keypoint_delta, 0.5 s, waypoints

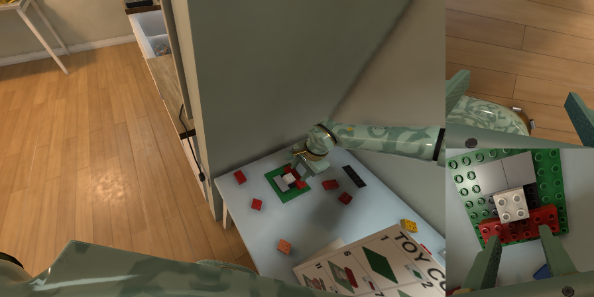R 280 567 307, 1 100 -1, -41 1 91, 44. L -331 848 -147, -33 93 -15, -40 0 92, 110. Base. Camera 1361, 0 81 59, 100 0 0

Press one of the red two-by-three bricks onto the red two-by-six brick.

R592475476489501490509501514 L500500499500500501500500501
